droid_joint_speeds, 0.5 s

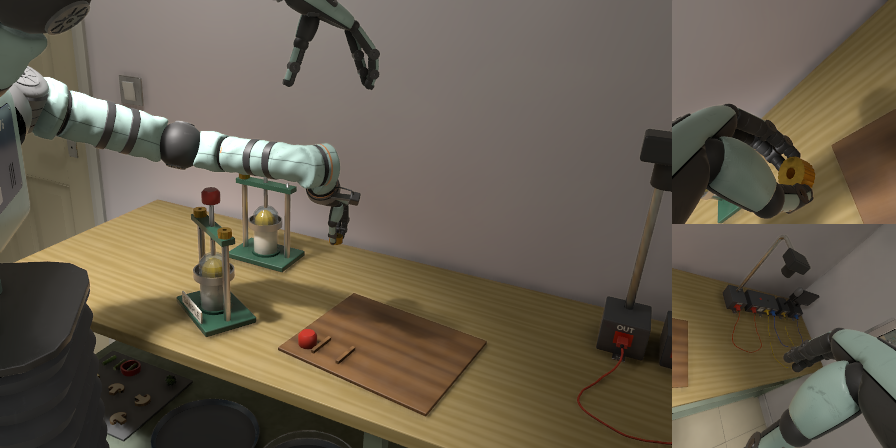R joints 128 55 -93 86 -108 91 -150, 508 -109 587, 0 0 -100, 100 0 0, 81, tips 13 -10 103, 18 89 104, 3 90 105. L joints 60 32 -49 65 66 -119 135, 602 259 205, 0 0 -100, -49 -87 0, 20, tips 12 -22 104, 20 -55 105, 5 -55 105. Torso joints 420. Base. Camera 368 -883 723, 18 90 -39, 98 -18 4

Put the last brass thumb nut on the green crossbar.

[0.00, 0.00, 0.00, 0.00, 0.00, 0.00, 0.00, 0.00, 0.000, 0.000, 0.000, 0.000, 0.000, 0.000, 0.000, 0.000, 0.000, 0.00, 0.33, 0.22, -0.08, 0.18, -0.19, 0.06, 0.93, 0.003, 0.001, 0.000, 0.000, 0.000, 0.000, 0.000, 0.000, 0.000, 0.001, 0.000, 0.000, 0.000]
